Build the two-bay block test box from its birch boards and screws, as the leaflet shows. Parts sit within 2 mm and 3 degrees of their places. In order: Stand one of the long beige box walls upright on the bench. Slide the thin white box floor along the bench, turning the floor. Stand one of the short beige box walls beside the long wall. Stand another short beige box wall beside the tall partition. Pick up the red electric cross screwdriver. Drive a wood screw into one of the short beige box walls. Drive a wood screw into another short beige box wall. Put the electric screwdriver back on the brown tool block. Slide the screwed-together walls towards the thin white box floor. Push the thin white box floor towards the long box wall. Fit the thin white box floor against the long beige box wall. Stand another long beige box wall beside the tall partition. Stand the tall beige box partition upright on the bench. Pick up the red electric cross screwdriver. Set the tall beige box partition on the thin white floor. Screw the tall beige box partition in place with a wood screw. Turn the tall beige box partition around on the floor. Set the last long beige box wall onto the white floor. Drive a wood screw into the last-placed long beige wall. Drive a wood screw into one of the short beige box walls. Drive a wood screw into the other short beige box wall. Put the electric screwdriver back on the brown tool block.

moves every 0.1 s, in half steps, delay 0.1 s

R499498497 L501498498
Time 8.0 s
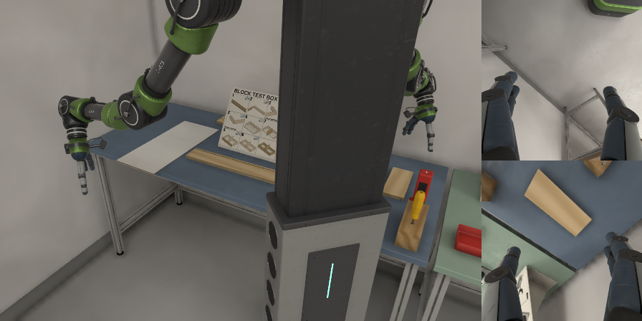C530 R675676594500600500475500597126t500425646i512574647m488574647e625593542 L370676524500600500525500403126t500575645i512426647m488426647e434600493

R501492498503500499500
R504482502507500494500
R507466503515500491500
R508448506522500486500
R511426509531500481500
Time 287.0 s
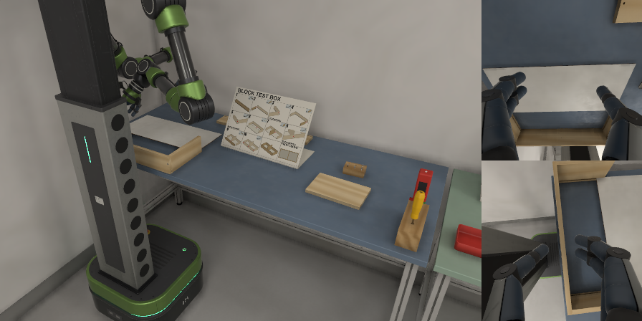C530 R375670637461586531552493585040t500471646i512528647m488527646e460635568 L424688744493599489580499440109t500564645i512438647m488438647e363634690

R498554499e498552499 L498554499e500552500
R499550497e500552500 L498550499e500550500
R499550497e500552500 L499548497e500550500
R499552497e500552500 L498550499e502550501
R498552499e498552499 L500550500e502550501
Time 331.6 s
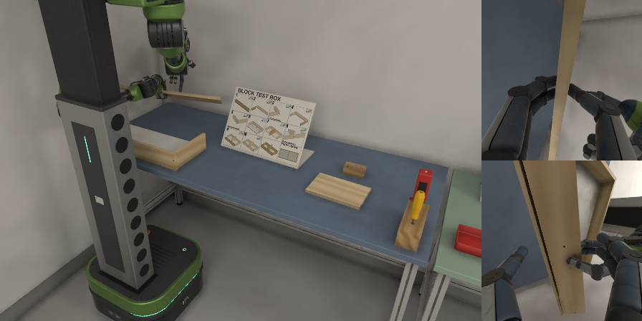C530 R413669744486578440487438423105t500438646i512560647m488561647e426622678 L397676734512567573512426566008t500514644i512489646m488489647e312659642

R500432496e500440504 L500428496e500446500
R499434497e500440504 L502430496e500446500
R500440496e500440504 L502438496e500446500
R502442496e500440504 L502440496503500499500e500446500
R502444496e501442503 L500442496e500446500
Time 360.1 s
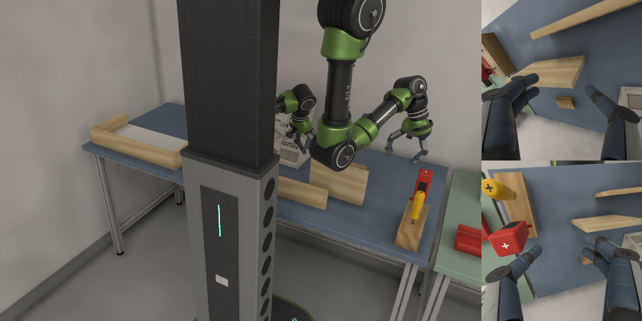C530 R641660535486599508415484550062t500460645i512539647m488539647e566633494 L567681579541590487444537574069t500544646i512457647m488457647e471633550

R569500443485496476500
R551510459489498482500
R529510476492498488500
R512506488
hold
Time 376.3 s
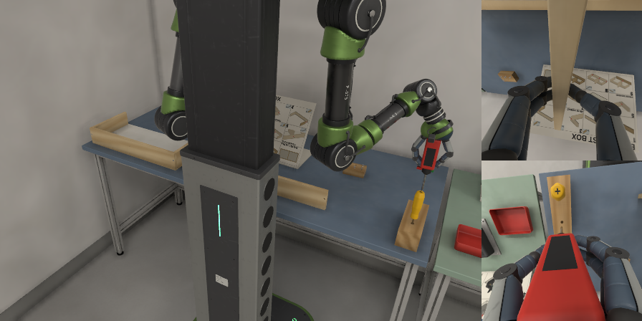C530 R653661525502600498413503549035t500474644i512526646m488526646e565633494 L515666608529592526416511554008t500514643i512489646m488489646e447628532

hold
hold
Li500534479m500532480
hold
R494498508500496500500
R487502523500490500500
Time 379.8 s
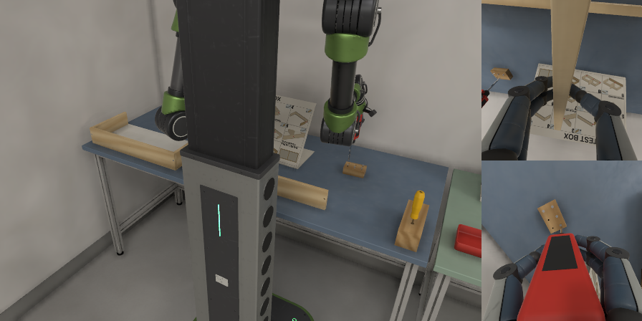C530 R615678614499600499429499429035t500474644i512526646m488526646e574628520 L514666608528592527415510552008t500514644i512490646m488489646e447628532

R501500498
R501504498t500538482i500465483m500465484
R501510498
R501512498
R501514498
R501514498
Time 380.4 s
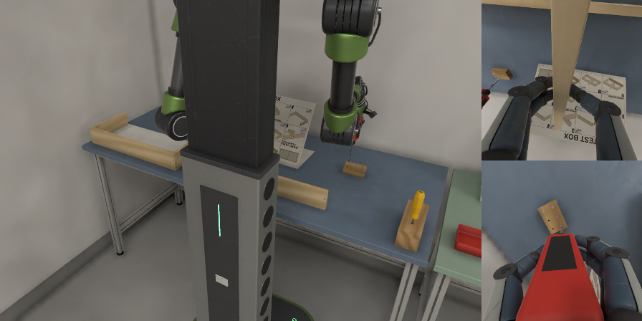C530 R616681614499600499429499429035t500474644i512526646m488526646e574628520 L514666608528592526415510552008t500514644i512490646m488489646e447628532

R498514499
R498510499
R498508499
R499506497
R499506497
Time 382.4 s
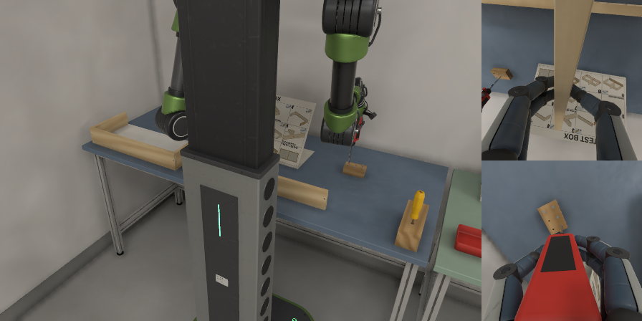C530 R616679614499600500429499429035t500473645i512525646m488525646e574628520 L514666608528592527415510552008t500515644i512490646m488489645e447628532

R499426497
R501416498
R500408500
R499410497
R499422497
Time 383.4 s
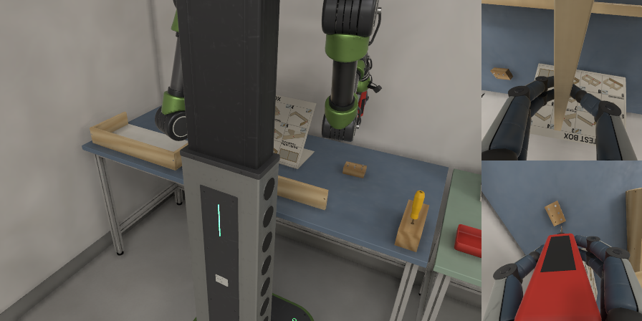C530 R616654614499600500429499429035t500473645i512525646m488525646e576627525 L514666608528592526415510552008t500515644i512490646m488489645e447628532

R499512497
R499532497
R499558497502500501500
R499574497
R500584496503500499500
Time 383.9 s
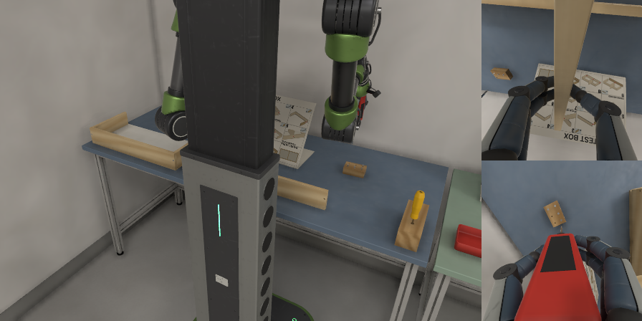C530 R616662614499600500429499429035t500473645i512525646m488525646e575628522 L514666608528592526415510552008t500515644i512490646m488489645e447628532

R500584496503500499500
R498574495
R497558497
R499534497
hold
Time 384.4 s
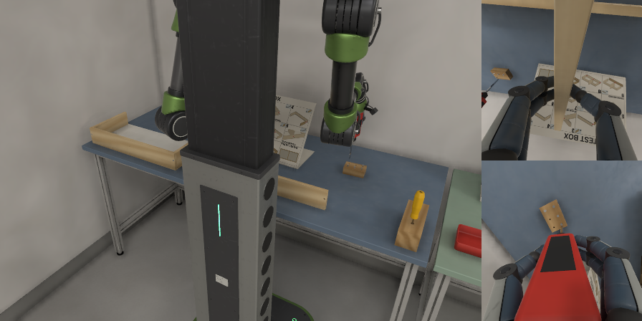C530 R616678613499600501429500429035t500473645i512525646m488525646e574629519 L514666608528592527415510552008t500515644i512490646m488489645e447628532

hold
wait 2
R499500497502500501500
R498504499
R498510499
R498514499
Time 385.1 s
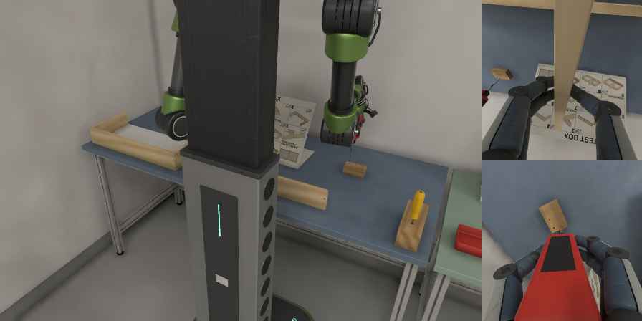C530 R616679614499600502429500429035t500473645i512525646m488525646e574629519 L514666608528592527415510552008t500515644i512490646m488489645e447628532

R498516499503500499500
R499516497
R499514497
R499510497
R499508497 Li500534477m500532480
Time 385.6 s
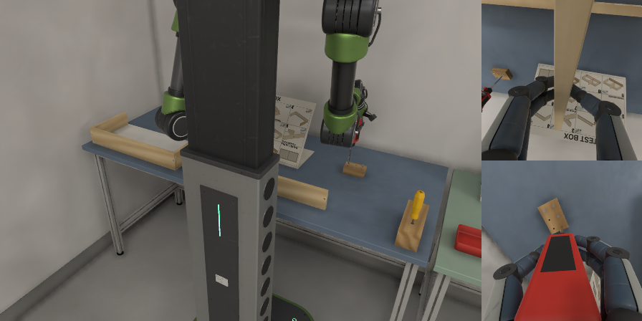C530 R616683614499600503429501429035t500473645i512525646m488525646e574629518 L514666608528592527415510552008t500515644i512490646m488489645e447628532

R498506499
R498506499
R499504497
R499504497
hold
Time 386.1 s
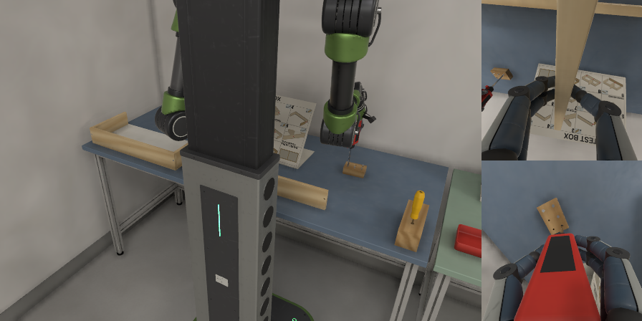C530 R615685614499600503429501429035t500473645i512525646m488525646e574629519 L514666608528592527415510552008t500515644i512490646m488490645e447628532

hold
hold
hold
hold
R500500496
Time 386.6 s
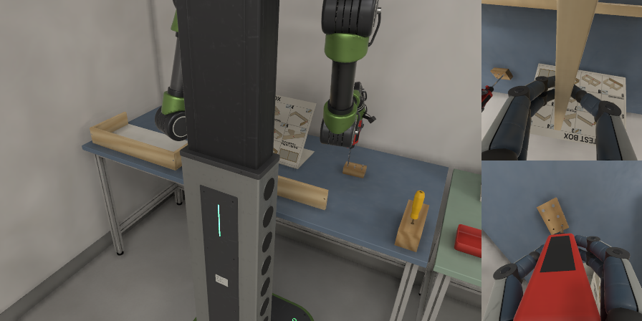C530 R615685614499600503429501429035t500473645i512525646m488525646e574629519 L514666608528592527415510552008t500515644i512490646m488490645e447628532

R500494496
R500488496
R499478497
R498468499
R498460499
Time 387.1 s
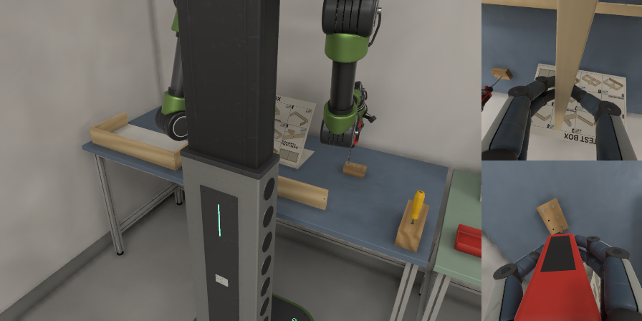C530 R616683614499600503429501429035t500473645i512525646m488525646e574629518 L514666608528592526415510552008t500515644i512490646m488490645e447628532

R499450497
R501440498
R501426498
R501416498
R499408497
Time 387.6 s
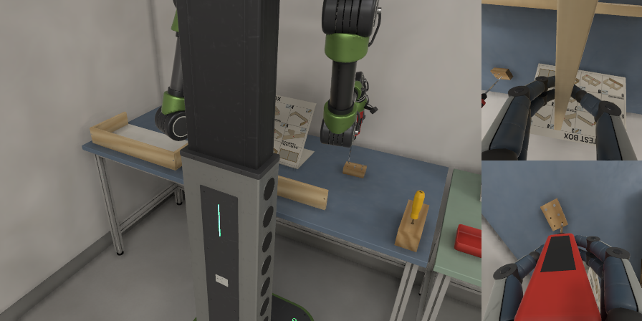C530 R616671614499600503429501429035t500473645i512525646m488525646e574629520 L514666608528592526415510552008t500515644i512490646m488490645e447628532

R499408497
R498420499
R498438499
R499462497
hold
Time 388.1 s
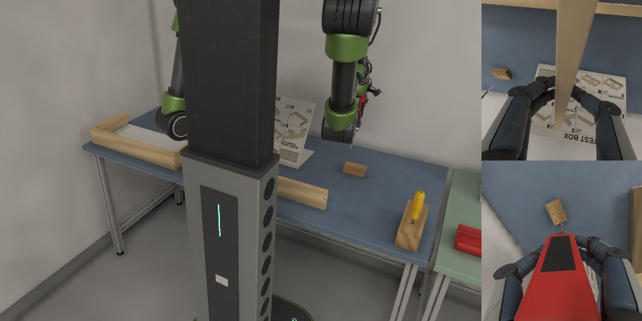C530 R615655614499600503429501429035t500473645i512525646m488525646e575627523 L514666608528592527415510552008t500515644i512490646m488490645e447628532

hold
hold
hold
B499501500
B498505500
B496510500
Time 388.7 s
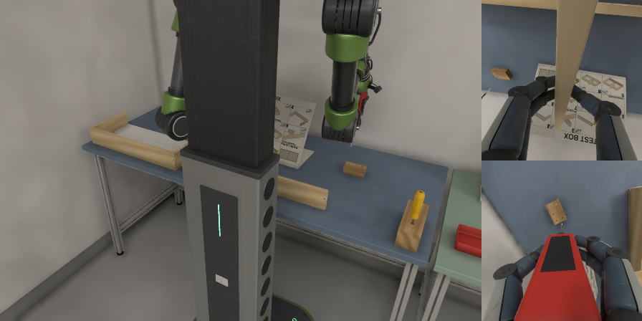C530 R615654614499600503429501429035t500473645i512525646m488525646e575627523 L514666608527592527415510552008t500515644i512490646m488490645e446628532

B494516500
B492522500
B490527500
B487532501
B485536501
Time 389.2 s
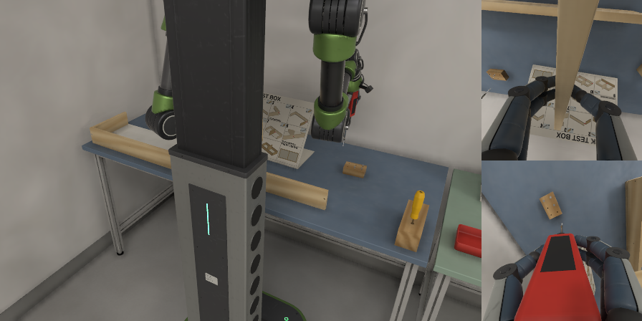C530 R604654616499600503429501429035t500473645i512525646m488525646e561627526 L503666610527592527415510552008t500515644i512490646m488490645e432628534

B484541500
B482545500
Rt500539481i500466485 B480549500
B479553500
B478557501
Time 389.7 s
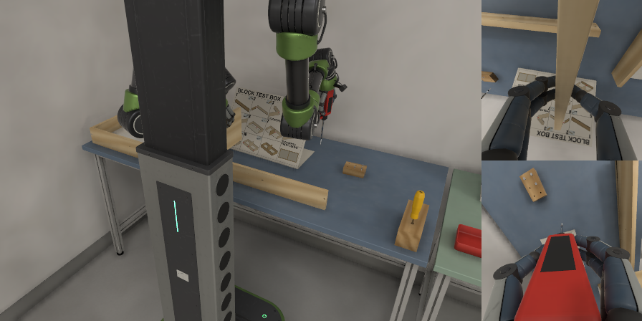C530 R578654619499600503429501429035t500473645i512525646m488525646e535627530 L477666614527592527415510552008t500515644i512490646m488490645e406628538

B477560501
B476562500
B475564500
B474566501
B473567501
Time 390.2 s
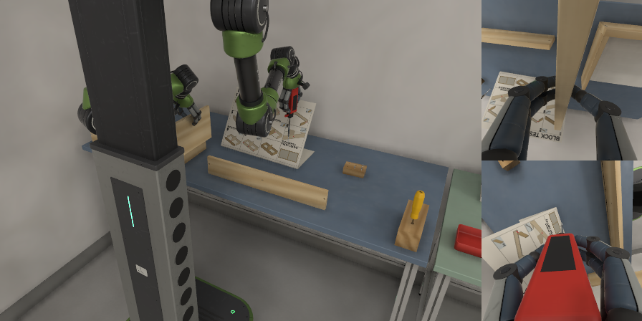C530 R542654625499600503430501429035t500473645i512525646m488525646e498627535 L441666620527592527415510552008t500515644i512490646m488490645e370628544

B473568500
B473569500
B472569501
B472569501
B473568501
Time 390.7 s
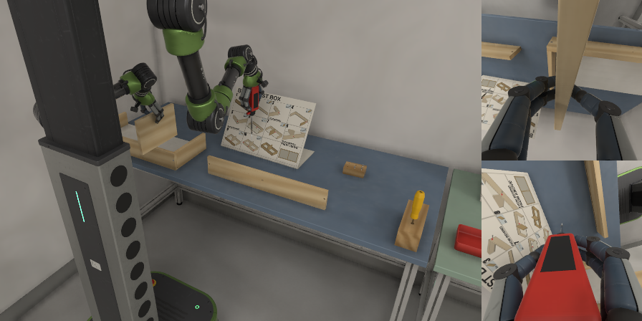C530 R502654632499600503430501429035t500473645i512525646m488525646e459627541 L401666626527592527415510552008t500515644i512490646m488490645e330628549

B474566500
B475565500
B475563500
B476560501
B477557501
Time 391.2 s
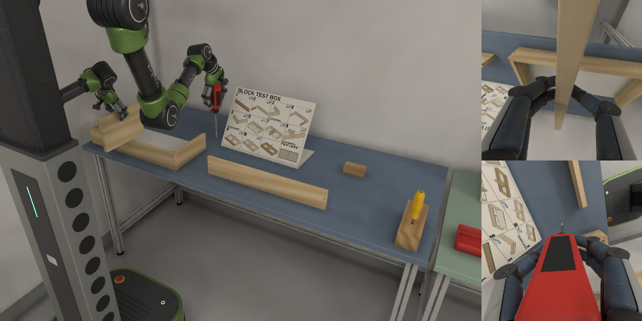C530 R464654637499600503430501429035t500473645i512525646m488525646e422627547 L363666631527592527415510552008t500515644i512490646m488490645e293628555

B479554500
B480551500
B482547501
B483542501
B485537500
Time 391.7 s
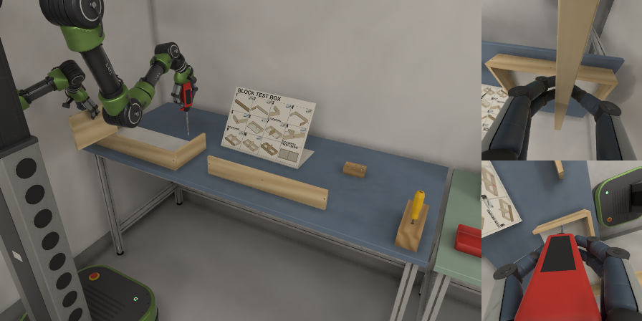C530 R434654642499600503430501429035t500473645i512525646m488525646e393627551 L333666636528592527415511551008t500515644i512490646m488490645e264628559

B487533500
B489528500
B491523500
B493518500
B495512500
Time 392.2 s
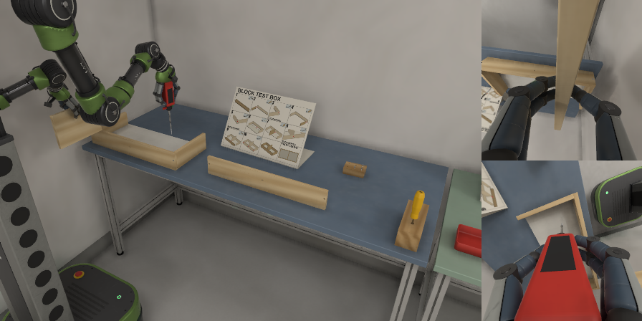C530 R418654644499600503430501429035t500473645i512525646m488525646e378627554 L316666638528592527415511551008t500515644i512490646m488490645e249628561

B498506500
hold
hold
hold
hold
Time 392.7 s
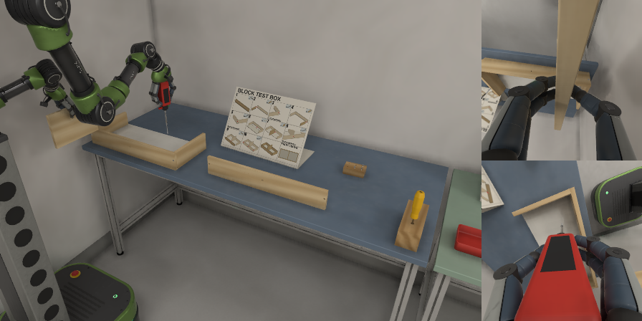C530 R416654645499600503430501429035t500473645i512525646m488525646e376627554 L315666638527592527415510551008t500515644i512490646m488490645e247628561

hold
hold
hold
hold
hold
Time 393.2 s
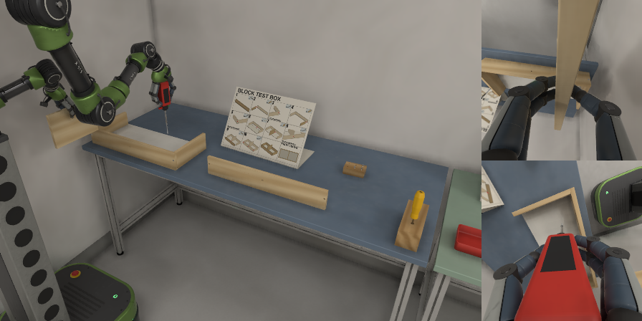C530 R415654645499600503430501429035t500473645i512525646m488525646e376627554 L314666638527592527415510551008t500515644i512490646m488490645e247628561

L511486505
L525476513
L546468525
L565468536
L585470549
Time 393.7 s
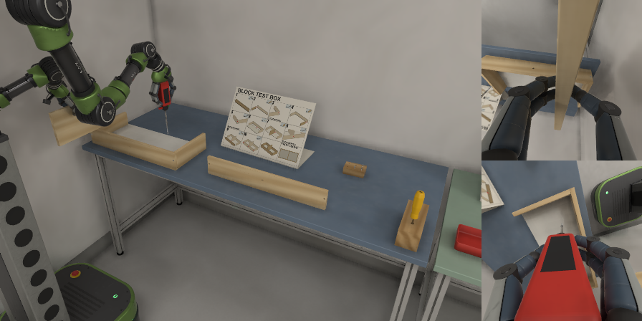C530 R415654645499600503430501429035t500473645i512525646m488525646e376627554 L319663641527592527415510551008t500515644i512490646m488490645e254631567

L601474559
L611480565
L613486566
L613492566
L614496564
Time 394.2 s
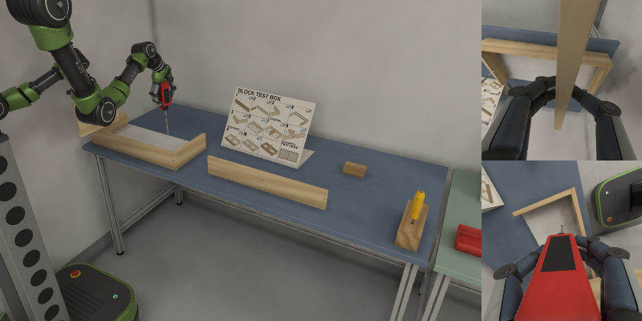C530 R416654645499600503430501429035t500473645i512525646m488525646e376627554 L342659655527593527415510551008t500515644i512490646m488490645e277632584

L614502564
L613506566501502498500
L613512566
L609518565
L597524557
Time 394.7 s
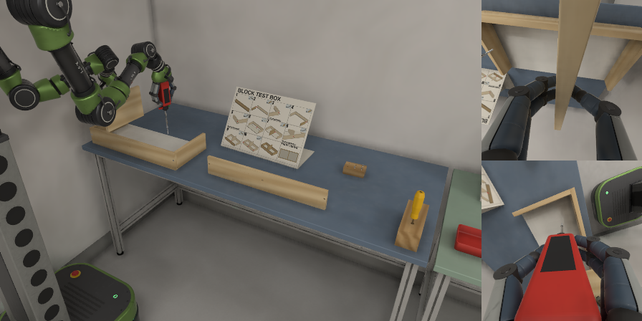C530 R416654645499600503430501429035t500473645i512525646m488525646e376627554 L367661670527593526415510552008t500515644i512490646m488490645e299626599

L583528549
L562530537
L543528526
L523518513
hold
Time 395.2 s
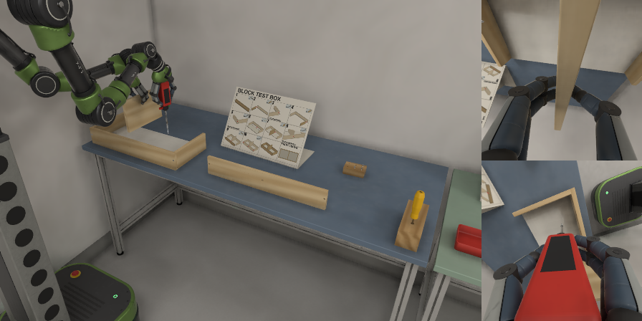C530 R416654645499600503430501429035t500473645i512525646m488525646e376627554 L383668680527592526415510552008t500515644i512490646m488490645e311619607

hold
hold
hold
hold
L500504500502498501500
L502514501503498503500
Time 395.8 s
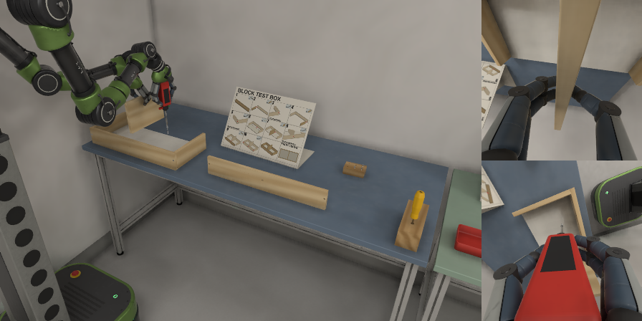C530 R416654645499600503430501429035t500473645i512525646m488525646e376627554 L384669680528592527415510552008t500515644i512490646m488490645e311618607

L502528501503498503500
L503540499502498505500
L501552498
L499560497501498503500
L497564497
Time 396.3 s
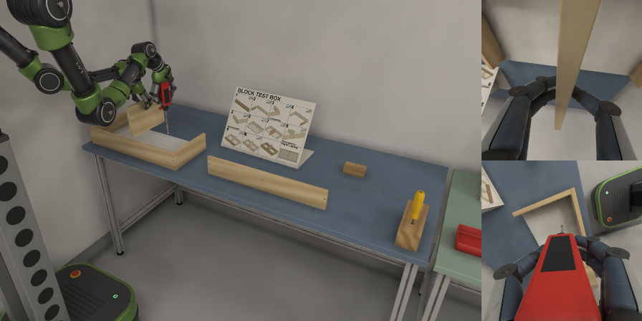C530 R416654645499600503430501429035t500473645i512525646m488525646e376627554 L385677681524593528414507551008t500515644i512490646m488490645e314617608

L497562497
L495554496
L495544496
L495532496
L495522496
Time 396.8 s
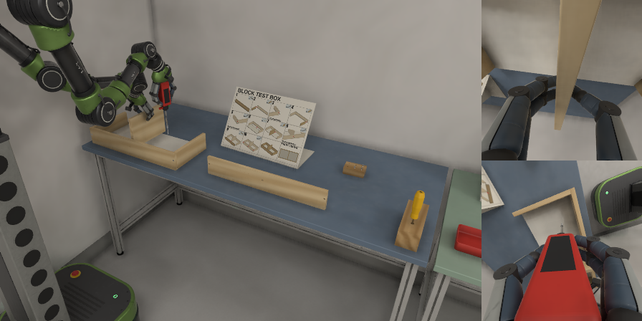C530 R416654645499600503430501429035t500473645i512525646m488525646e376627554 L384690680524593529414507550008t500515644i512490646m488490645e316615609

L497514497
L497508497
L497504497
hold
hold
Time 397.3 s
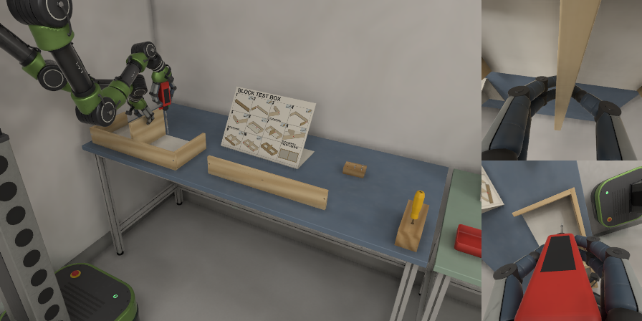C530 R416654645499600503430501429035t500473645i512525646m488525646e376627554 L384694680524593529414507550008t500515644i512490646m488490645e317615609

L496500498t500474487i500527484m500525486
Lt500491497i500510496m500509496
Lt500501500i500499500m500499500
Lt500502500i500498500m500498500
Lt500503500i500497500m500497500
Lt500503500i500497500m500496500
Lt500511500i500486500m500487500
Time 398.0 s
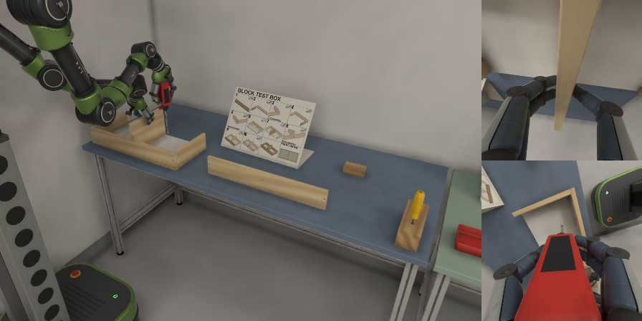C530 R416654645499600503430501429035t500473645i512525646m488525646e376627554 L384694680524593529414507550015t500519645i512487646m488487646e317614610

Lt500508501i500488501m500489501
Lt500505501m500492501
Li500496500
L499494497m500498500
L499478497
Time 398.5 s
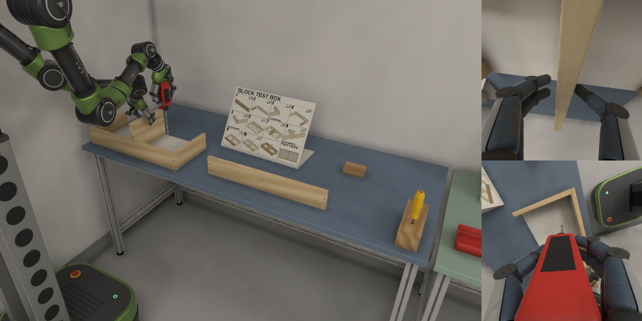C530 R416654645499600503430501429035t500473645i512525646m488525646e376627554 L384694680524593529414507550035t500527646i512475647m488475647e317614610

L499458497
L498436499
L496424498
L496424498
L496436498
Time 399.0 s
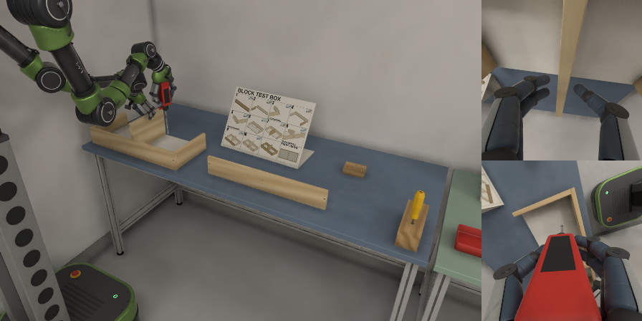C530 R416654645499600503430501429035t500473645i512525646m488525646e376627554 L384683680524593529414507550036t500527646i512474647m488474646e314617608

L498458499
L498480499
L498492499
hold
hold
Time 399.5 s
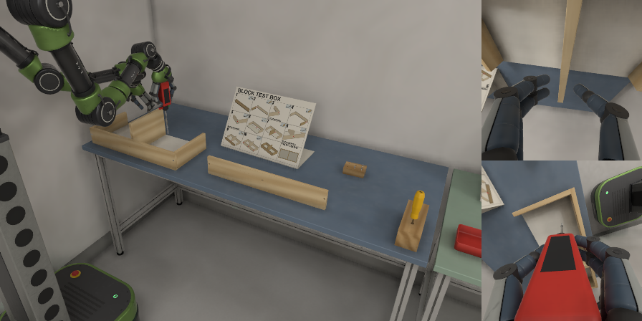C530 R416654645499600503430501429035t500473645i512525646m488525646e376627554 L384676680524593529414507550036t500527646i512474647m488474646e313617607

hold
hold
R485486484500496496500 L497490497498490495500t500499500
R472478470500492491500 L497480497495480491500i500501500m500501500
R451472449497484483500 L497472497491464485500
R432476436496476474500 L495470496488452479500
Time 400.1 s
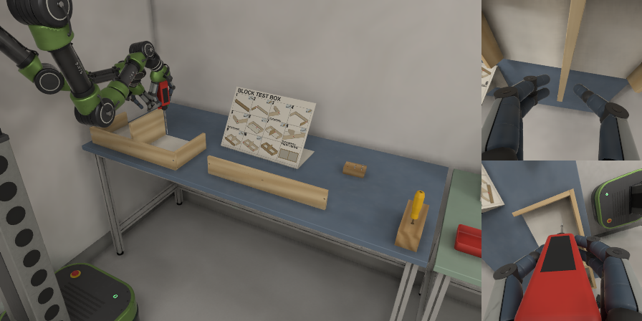C530 R413652642502600503432503427035t500473645i512525646m488525646e374629550 L384675680525592529411510544035t500526646i512474647m488474646e314617608

R412486427496464461500 L495472496485440476500
R401500423494456451500 L495478496482432472500
R397518427492448444500 L495484496481426469500
R399532432491446441500 L494490495479424469500
R402544440490444439500 L495492496479424469500
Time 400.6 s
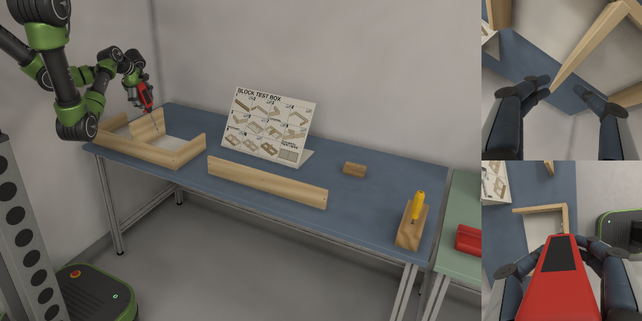C530 R395651627534594504461518410035t500473645i512525646m488525646e366633525 L384670679529590531405532496034t500526646i512475646m488475646e314615612

R405552444490442439500 L495494496479426469500
R408558450492442439500 L495496496481426469500
R410564451492442439500 L494498493481426469500
R413568454492442439500 L494498493479424469500
R414572457491444441500 L496500494479424469500
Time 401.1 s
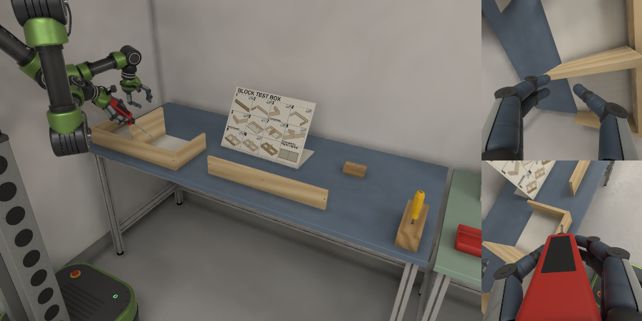C530 R376663616568570521511519402035t500473645i512525646m488525646e374631506 L383669678531588535433547443034t500526646i512475646m488475646e310616613

R417574460491444441500 L495500496479424469500
R420578464491444441500 L495502496479426469500
R423584467490444439500 L494504495479426469500
R425588471490444439500 L494506495481426469500
R430594475490444439500 L496506494482424468500
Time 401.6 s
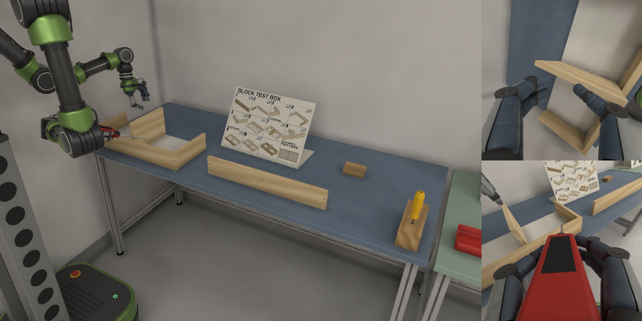C530 R358679608578537550555497417035t500473645i512525646m488525646e382630509 L383670678530587540487545412034t500526646i512475646m488475646e304620611

R434598481491444441500 L496506494482424468500
R442604492491446443500 L496508494480424467500
R453608501491450448500 L496512494480426467500
R469608515492458455500 L496514494482426468500
R483600523492466464500 L496520494481426469500
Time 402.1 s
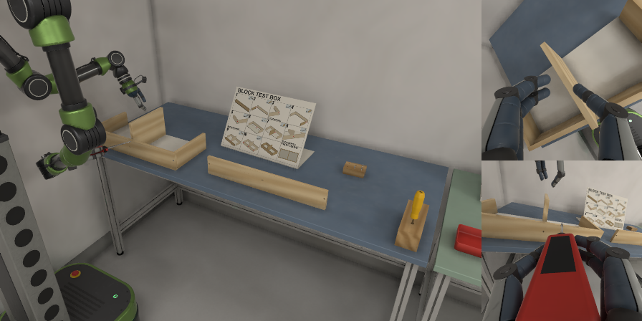C530 R345700607562508578575463445035t500473645i512525646m488525646e375632518 L382672677527586543547528416034t500526646i512475646m488475646e297625606

R495580526494476475500 L496524494483430470500
R500558524495486487500 L496528494484438473500
R502532516 L496530494488450479500
R501514507498498499500 L498526495492464483500
L499518497
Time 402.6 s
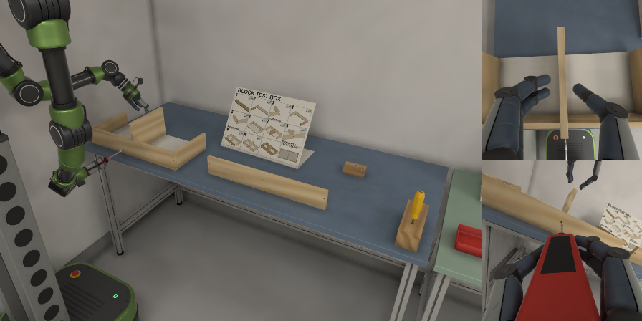C530 R344715612551502586575450457035t500473645i512525646m488525646e364633526 L381678676522587544584506446034t500526646i512475646m488475646e292628600

L499508497500490496500
hold
hold
hold
hold
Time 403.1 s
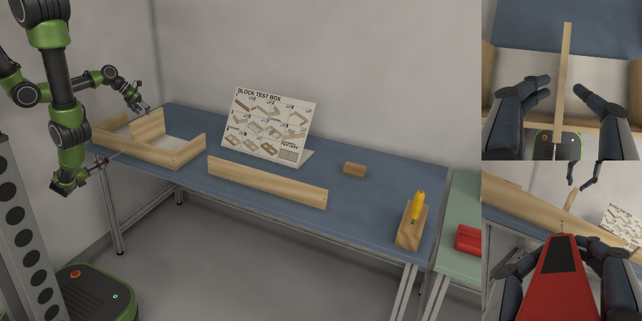C530 R344715612551502586575450457035t500473645i512525646m488525646e364633525 L382679676522587545587503452034t500526646i512475646m488475646e291628599

hold
hold
L502498496
hold
hold
